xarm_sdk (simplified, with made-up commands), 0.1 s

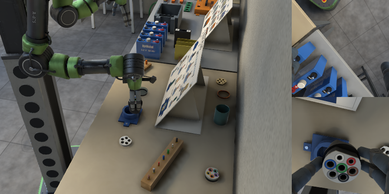R 324 -185 960, 1 0 -100, -1 -100 0, 51, tips 0 -34 145, 12 34 147, -12 34 147. L 272 421 1042, 0 0 -100, -51 86 0, 126, tips 0 75 145, 12 -74 147, -12 -74 147. Base. Camera 302 -1180 1802, 5 77 -64, 100 -7 0
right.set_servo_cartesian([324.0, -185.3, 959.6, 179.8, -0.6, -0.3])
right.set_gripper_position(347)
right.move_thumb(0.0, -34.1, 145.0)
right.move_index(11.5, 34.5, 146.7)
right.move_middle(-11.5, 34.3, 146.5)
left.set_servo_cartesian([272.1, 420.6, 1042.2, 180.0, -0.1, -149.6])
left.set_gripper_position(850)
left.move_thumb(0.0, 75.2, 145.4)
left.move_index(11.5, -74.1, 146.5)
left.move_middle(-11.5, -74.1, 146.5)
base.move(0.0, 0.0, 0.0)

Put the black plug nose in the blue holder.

right.set_servo_cartesian([301.8, -148.4, 952.4, 179.8, 0.0, 7.2])
right.set_gripper_position(246)
right.move_thumb(0.0, -21.1, 142.7)
right.move_index(11.5, 23.2, 145.2)
right.move_middle(-11.5, 24.0, 145.2)
left.set_servo_cartesian([272.0, 420.5, 1042.2, 179.9, 0.0, -149.6])
base.move(0.1, -0.1, 0.0)
